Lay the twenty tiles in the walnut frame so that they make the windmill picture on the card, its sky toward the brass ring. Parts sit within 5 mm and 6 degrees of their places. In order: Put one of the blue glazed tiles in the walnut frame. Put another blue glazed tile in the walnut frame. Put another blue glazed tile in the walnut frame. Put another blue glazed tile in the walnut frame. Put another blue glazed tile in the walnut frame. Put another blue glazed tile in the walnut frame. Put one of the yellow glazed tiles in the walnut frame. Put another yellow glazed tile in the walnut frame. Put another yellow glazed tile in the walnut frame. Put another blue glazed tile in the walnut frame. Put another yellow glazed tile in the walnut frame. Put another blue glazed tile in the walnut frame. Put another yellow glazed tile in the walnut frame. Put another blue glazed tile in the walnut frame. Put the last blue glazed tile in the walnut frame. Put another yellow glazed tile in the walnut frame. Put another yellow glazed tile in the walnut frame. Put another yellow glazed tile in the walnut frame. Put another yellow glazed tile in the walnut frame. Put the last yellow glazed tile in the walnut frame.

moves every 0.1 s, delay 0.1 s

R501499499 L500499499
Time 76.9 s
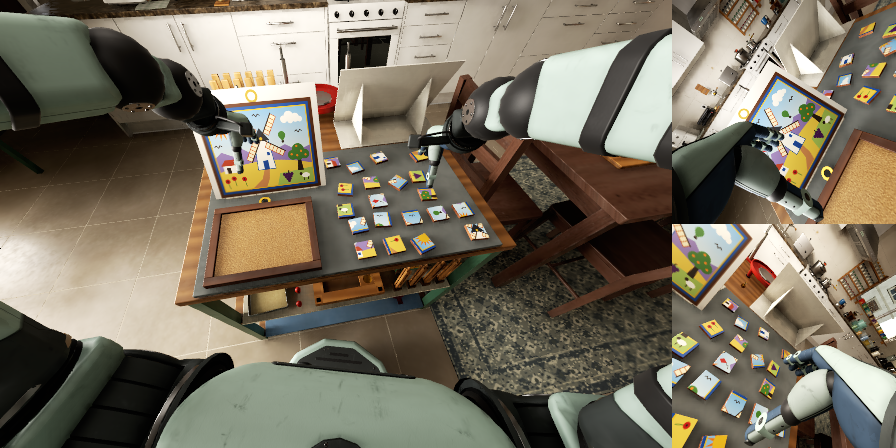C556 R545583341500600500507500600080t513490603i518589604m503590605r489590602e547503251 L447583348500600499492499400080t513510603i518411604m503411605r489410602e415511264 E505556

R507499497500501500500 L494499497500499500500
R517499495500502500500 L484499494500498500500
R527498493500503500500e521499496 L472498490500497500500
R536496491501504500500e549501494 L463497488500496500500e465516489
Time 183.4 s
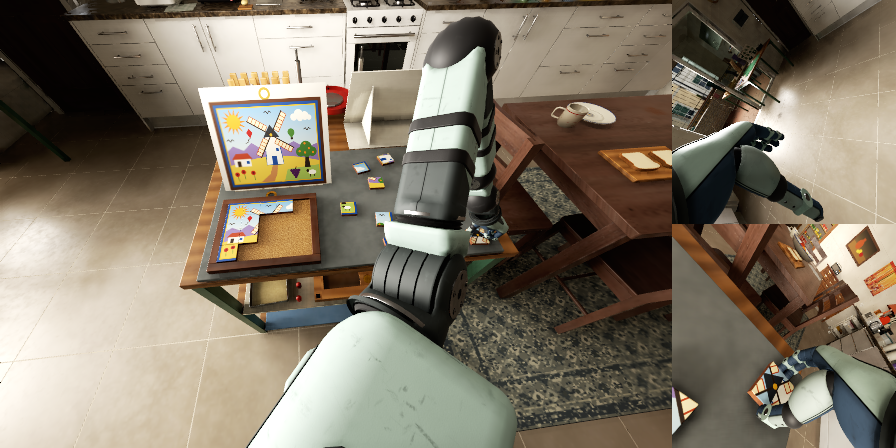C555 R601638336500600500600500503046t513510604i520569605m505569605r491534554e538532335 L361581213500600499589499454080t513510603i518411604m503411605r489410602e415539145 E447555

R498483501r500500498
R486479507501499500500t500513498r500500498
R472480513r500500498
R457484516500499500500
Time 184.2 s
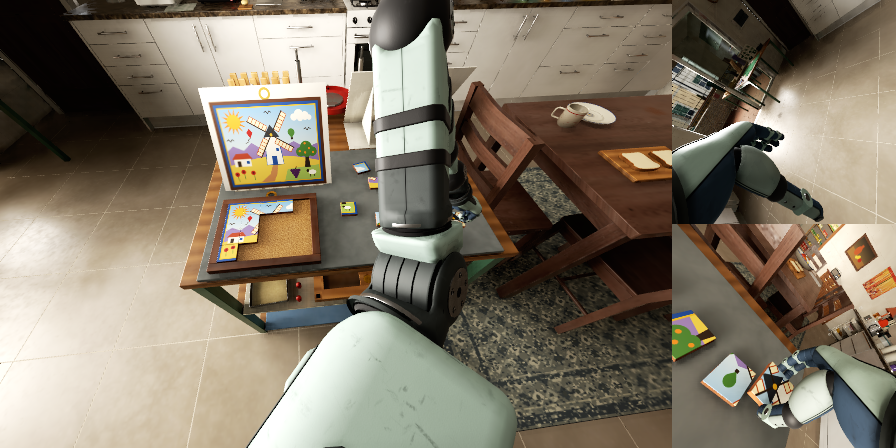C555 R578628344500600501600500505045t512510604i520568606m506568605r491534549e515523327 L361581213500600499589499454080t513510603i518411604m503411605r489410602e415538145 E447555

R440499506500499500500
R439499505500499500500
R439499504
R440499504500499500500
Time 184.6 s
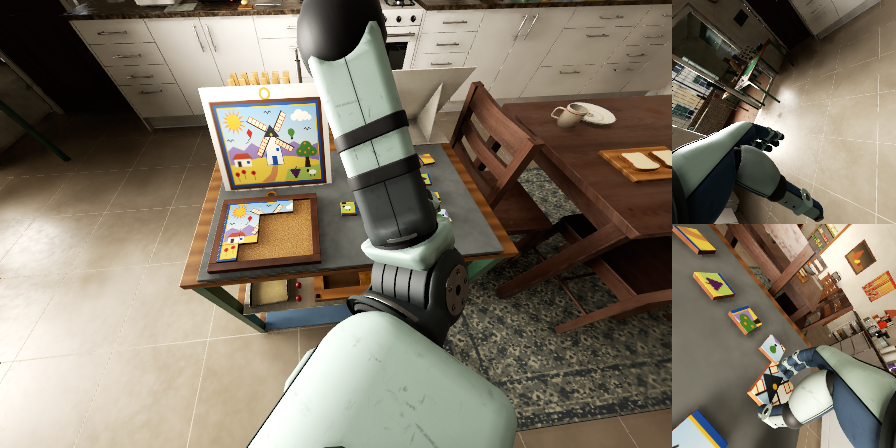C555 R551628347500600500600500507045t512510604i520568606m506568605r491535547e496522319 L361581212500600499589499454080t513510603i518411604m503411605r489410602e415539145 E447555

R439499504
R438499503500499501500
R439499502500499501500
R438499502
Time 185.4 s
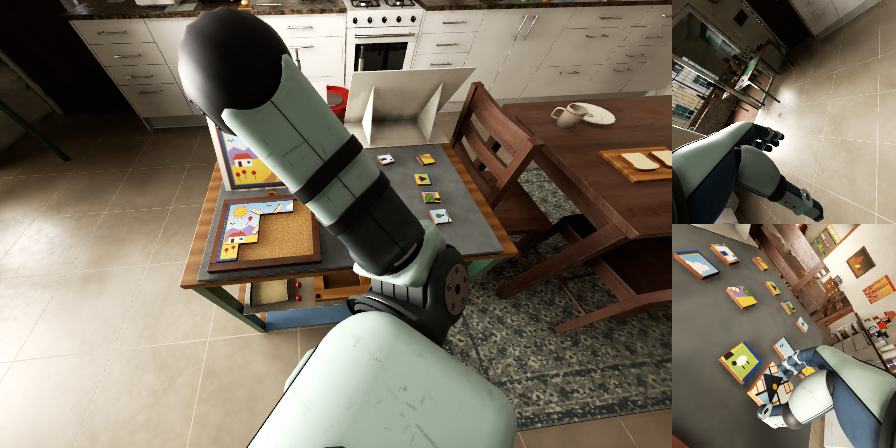C555 R498628348500600500600500509045t512510604i520568606m506568605r491535547e477524300 L361581212500600499589499454080t513510603i518411604m503411605r489410602e415539145 E447555

R438499500
R439500499500499501500
R439501499
R447503499
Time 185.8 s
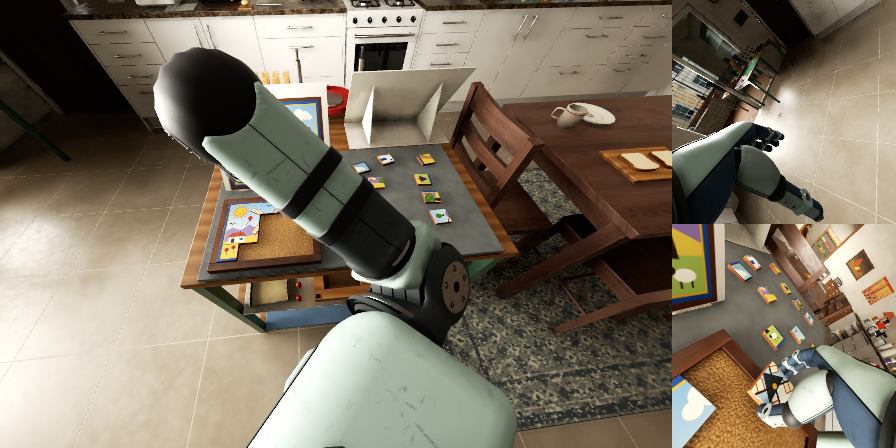C555 R472628348501600500599499511045t513510604i520568606m506568605r491536547e471530297 L361581212500600499589499454080t513510603i518411604m503411605r489410602e415539145 E447555

R456506500
R469509500
R481510500
R491507500
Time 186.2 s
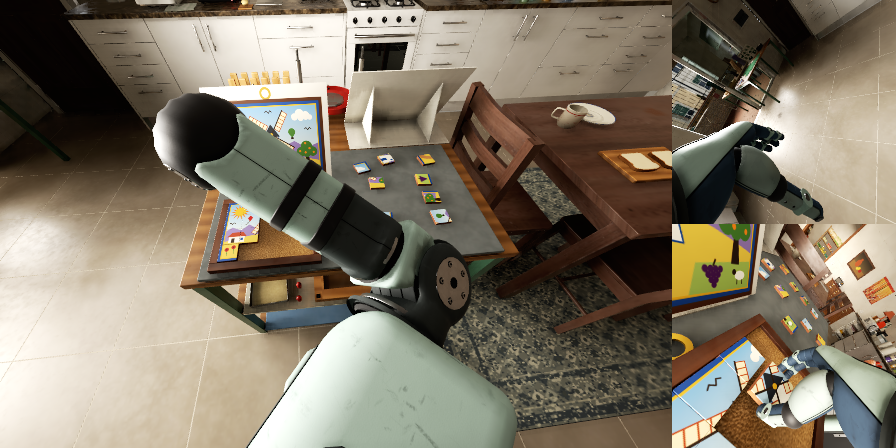C555 R453630347500600500599500511045t513510604i520568606m506568605r491536547e465538297 L361581212500600499589499454080t513510603i518411604m503411605r489410602e416539145 E447555

R498503500
Rt500513499
hold
hold
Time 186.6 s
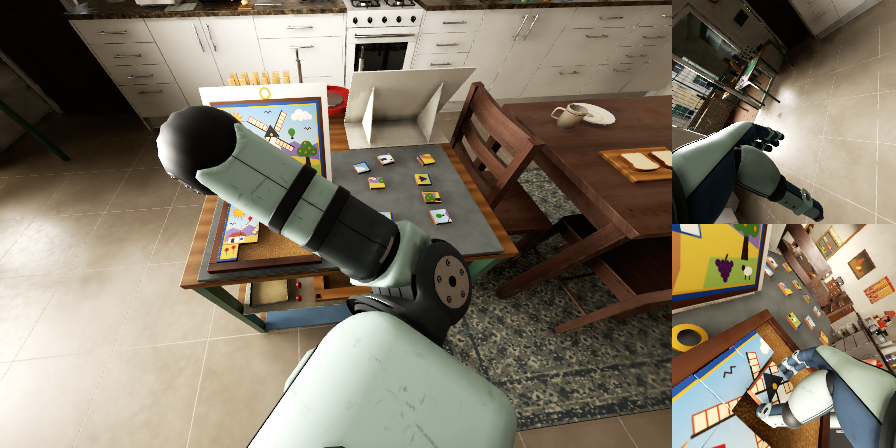C555 R450633347500600500599500511045t513510604i520568606m506568605r491536547e464541298 L361581212500600499589499454080t513510603i518411604m503411605r489410602e415539145 E447555

hold
hold
R502499501
hold
hold
R502500500
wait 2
R500500498500498500500
R500502496500497500500
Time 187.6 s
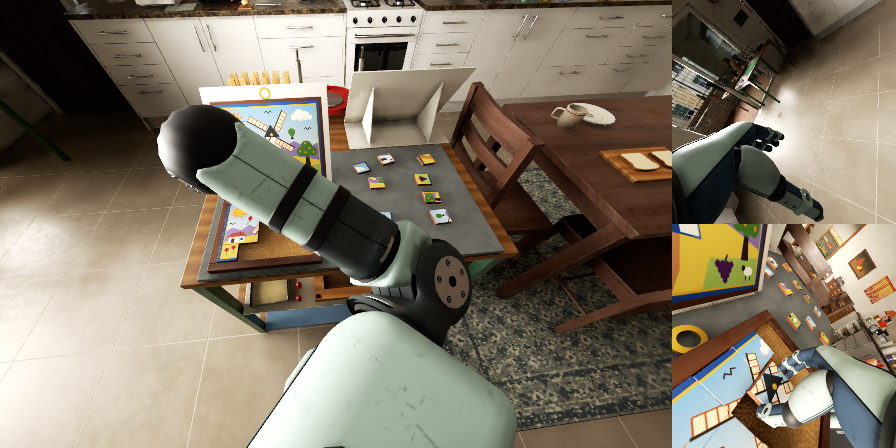C555 R450633347500600500599500511045t513510605i520568606m506568605r491536547e464540298 L361581212500600499589499454080t513510603i518411604m503411605r489410602e415539145 E447555

R500505496
R501508499
R501508503
R501506506t500510499i500495499m499495499
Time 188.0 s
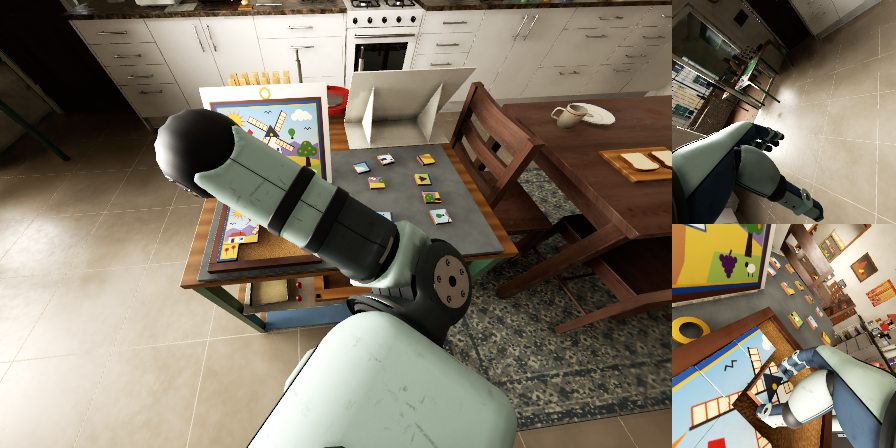C555 R450635346500600500599500514045t513510605i520568606m506568605r491536547e463541298 L361581212500600499589499454080t513510603i518411604m503411605r489410602e415539145 E447555

R500503504t500504500i500498500m500498500
R500500502500500502500t500499500i500501500m500501500
R501497500499500508500
R501495499498501515500t501499500i500501500m500501500
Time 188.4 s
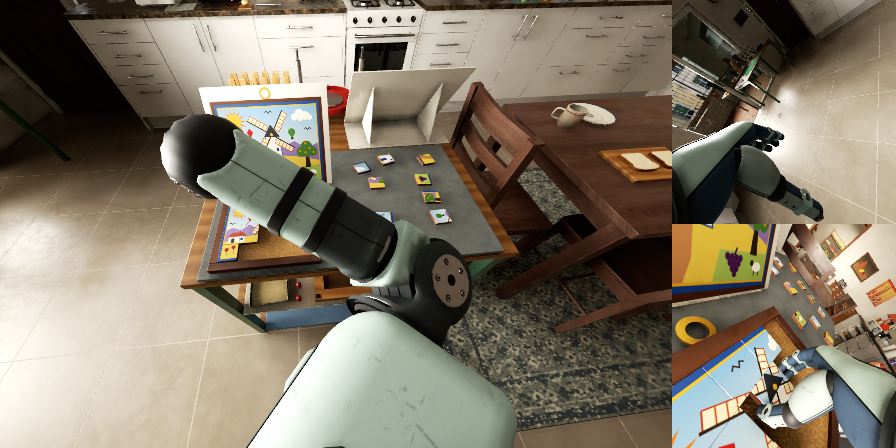C555 R449636347499600500599501514047t513509605i520569606m505569606r491536547e463543299 L361581212500600499589499454080t513510603i518411604m503411605r489410602e415539145 E447555

R496496498498501514500t500499500i500501500m500501500
R490497498499501509500t500497500i500503500m500503500
R488498498500500504500t500496500i500504500m500504500
R491499499500500502500
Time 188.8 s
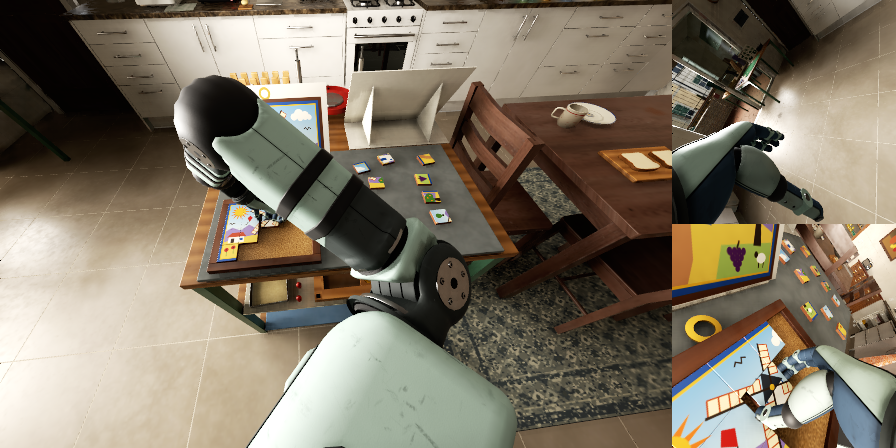C555 R447635347482598498598518512050t513508605i520571606m505571606r491536547e468536303 L361581212500600499589500454080t513510603i518411604m503411605r489410602e415539145 E447555

R496500500
hold
hold
Ri500498500
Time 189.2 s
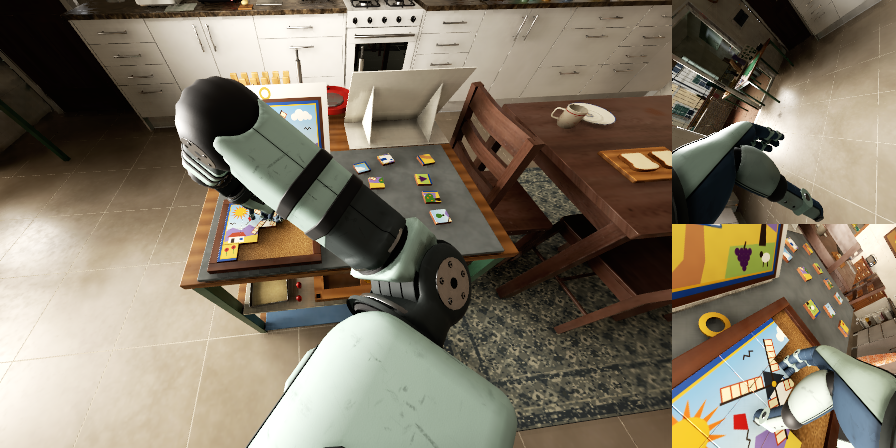C555 R444635347481598498597519512058t513505605i520575606m505575606r491536547e468536303 L361581212500600499589499454080t513510603i518411604m503411605r489410602e415539145 E447555

R501499500t500497500i500501500m500502500r500499502
R503496500i499502500r500499504
R508493500499501500500m500502499r500499504
R520488497499507500500r500499505
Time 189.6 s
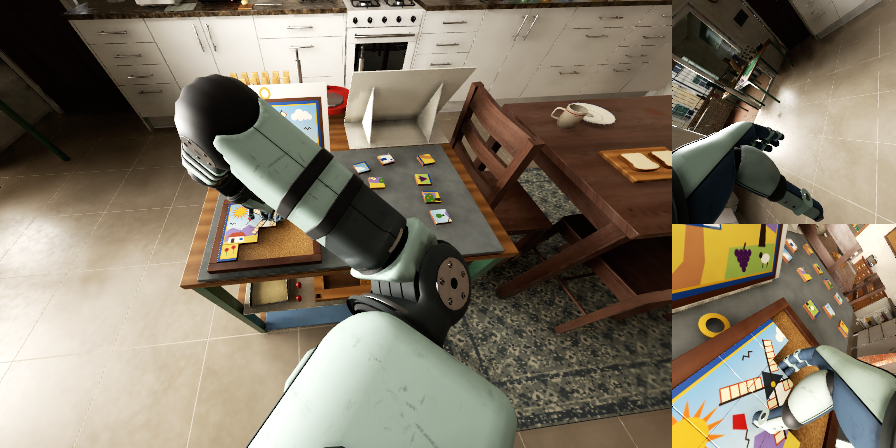C555 R445634346481598498597519512061t513502605i520576606m505577606r491535550e469536303 L361581212500600499589499454080t513510603i518411604m503411605r489410602e415539145 E447555

R534485493500514500500m500500499r500499504e517479501
R547486490500520499500m500499500r500499504
R555491488500524498500
R558496488499526497500
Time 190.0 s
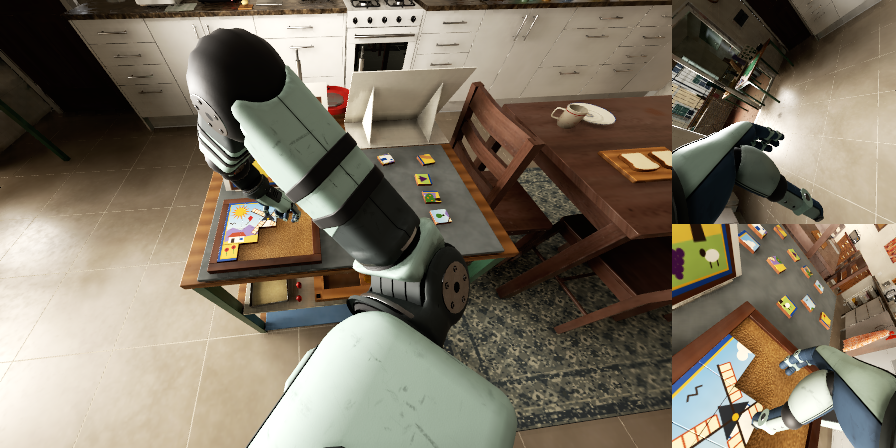C555 R460629344481598502598519490062t513502605i519577606m505577605r491534555e476527304 L361581212500600499589499454080t513510603i518411604m503411605r489410602e415539145 E447555

R558499488498527495500
R558500488497527494500
R558500488497527494500
R558500488496526494500
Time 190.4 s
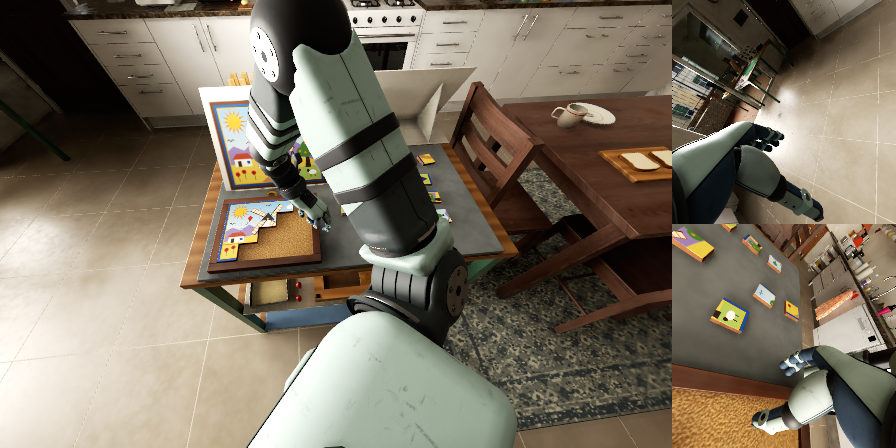C555 R484628339489599505587512453062t513502605i519577606m505576605r491534555e490521311 L361581212500600499589499454080t513510603i518411604m503411605r489410602e415539145 E447555

R559500488495527494500
R559500489495527495500
R558500489496527496500e539497514
R558500488497526498500
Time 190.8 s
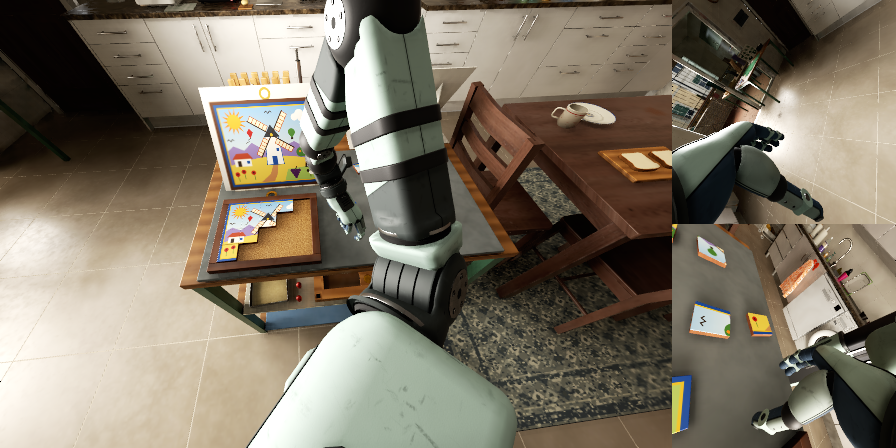C555 R509628334498600501563502422062t513502605i519577606m505576605r491534555e506518320 L361581212500600499589499454080t513510603i518411604m503411605r489410602e415539145 E447555

R557500488498526499500
R551502489499523500500
R542503491500519499500
R529503493500513499500
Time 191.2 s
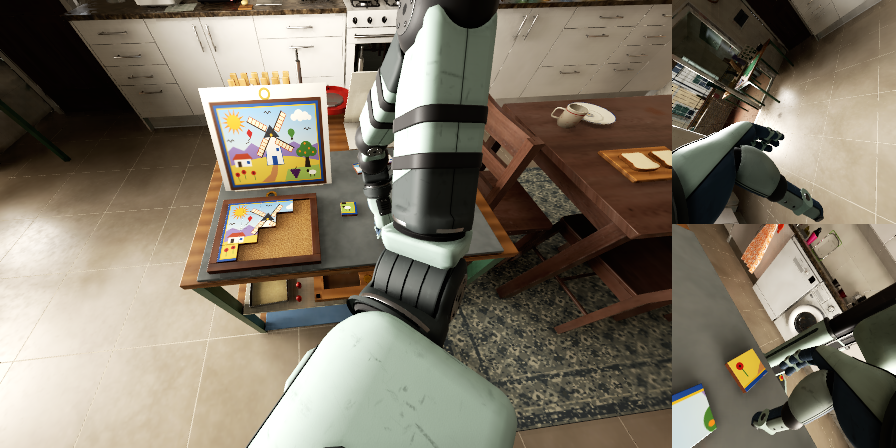C555 R531629330499600500531500405062t513502605i519577606m505576605r491534555e524518323 L361581212500600499589500454080t513510603i518411604m503411605r489410602e415539145 E447555

R518502496500509500500
R510501498
R505500499500502500500
hold
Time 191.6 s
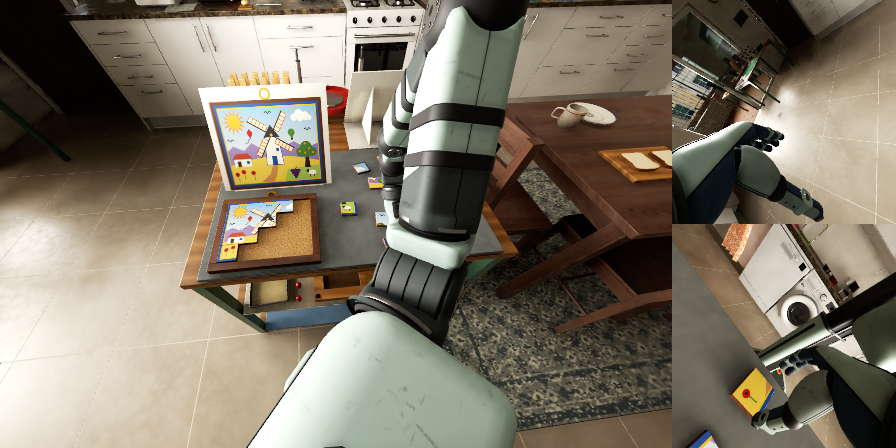C555 R538630329499600500520500402062t513502605i519577606m505576605r491534555e531518323 L361581213500600499589499454080t513510603i518411604m503411605r489410602e415539145 E447555

hold
hold
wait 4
R501512500500501499500
R502524500t500501500i501500500m500498501
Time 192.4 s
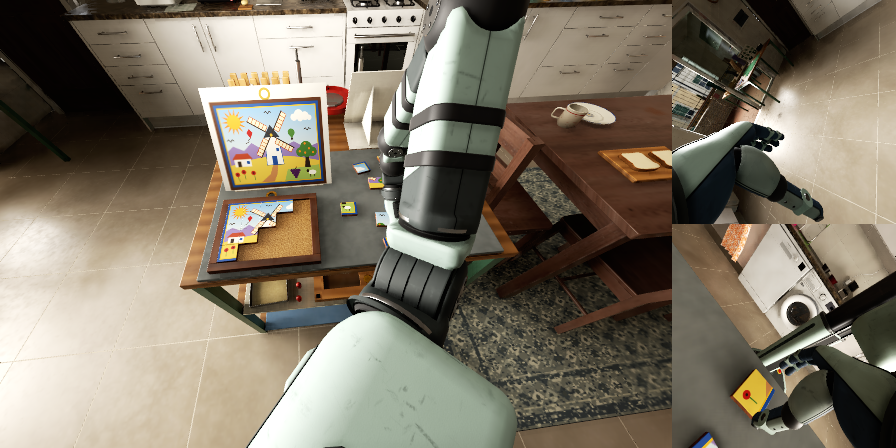C555 R538630329500600500520500402062t513502605i519577606m505576605r491534555e531518323 L361581212500600499589499454080t513510603i518411604m503411605r489410602e415539145 E447555

R501525500500501500500t500504500i501496500m500495501
R501518500t500508500i500493500m500491500
R501509500t500510500i500490500m500495500
Rt500504500i500496500m500495500
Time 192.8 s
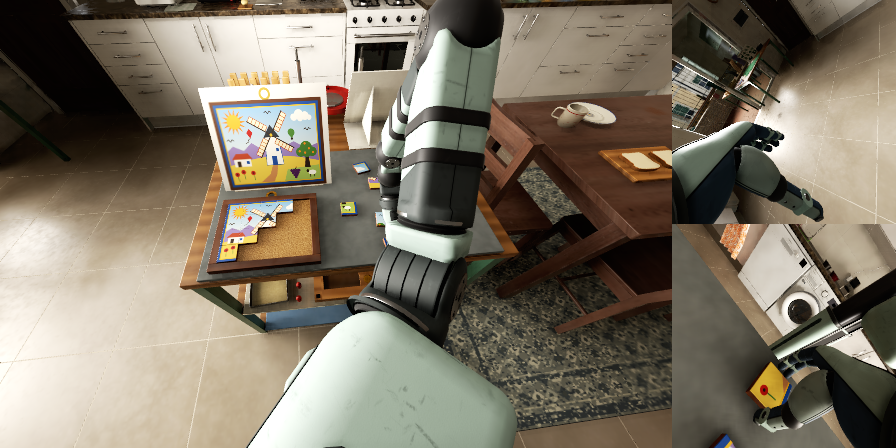C555 R539639329500600500519500402052t513507605i520572606m505570606r491534555e532525330 L361581212500600499589499454080t513510603i518411604m503411605r489410602e415539145 E447555

Rt500499500i500496500m500499500
Rt500502500i500499500m500498500
Rt500508500i500497500m500496499r500500499
Rt500514499i500496500m500494499r500500497
Ri499495499
Rt501513498i499493499m500492498e510502500
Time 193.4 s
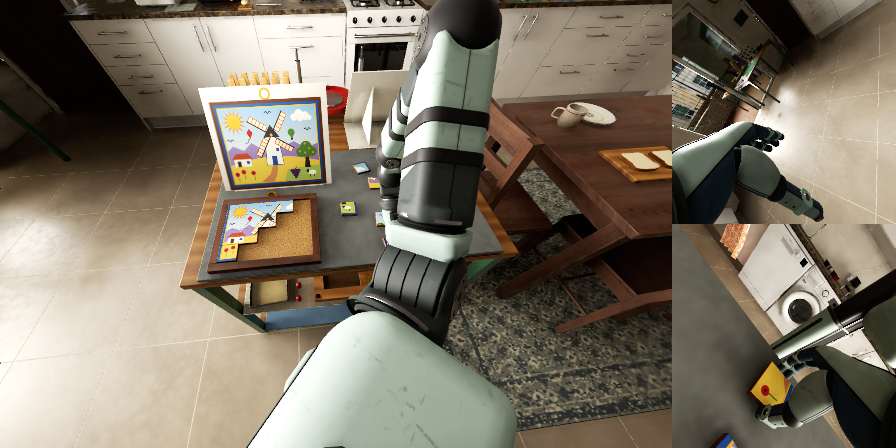C555 R539639329500600500519500402046t513509605i520569606m505568605r491534554e532526330 L361581212500600499589499454080t513510603i518411604m503411605r489410602e415539145 E447555

Rt501513498r500500498e520504499
Rr500500498e525506499
Rr500500498e524507500
R500494500e518502497
